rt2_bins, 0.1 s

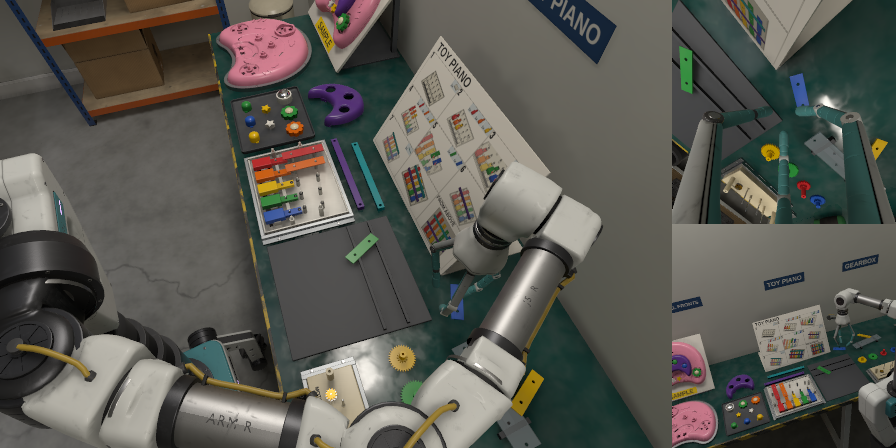R 618 -241 63, -14 7 -99, 18 -98 -10, 41, tips 0 -27 200, 23 14 199, -23 13 200. Base. Camera 304 -490 812, 22 54 -82, 90 -44 -5

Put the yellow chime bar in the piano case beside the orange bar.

0 132 107 128 128 130 132 196 128 128 128 128 128 128 128 128 128 128 128 128
